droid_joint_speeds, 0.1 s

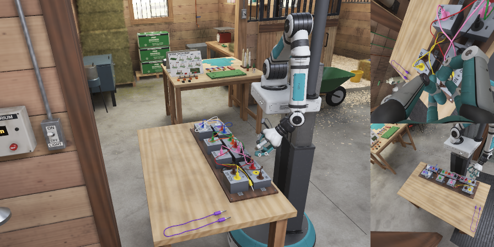R joints -89 39 132 -72 46 0, 236 326 172, 69 -12 -72, -66 32 -68, 25, tips 0 28 99, 26 -8 109, 9 14 147, -9 15 147, -26 -8 108. Torso joints 882. Base. Camera 576 1509 891, 0 -91 -42, -100 2 -5

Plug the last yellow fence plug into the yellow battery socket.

[0.45, -0.32, 0.10, 0.25, -0.54, -0.43, 0.84, 0.000, 0.001, 0.012, 0.000, 0.000, 0.000, 0.000, 0.000, 0.000, 0.000, 0.000, 0.000, 0.000, 0.000, 0.000, 0.000, 0.000, 0.000, 0.00]
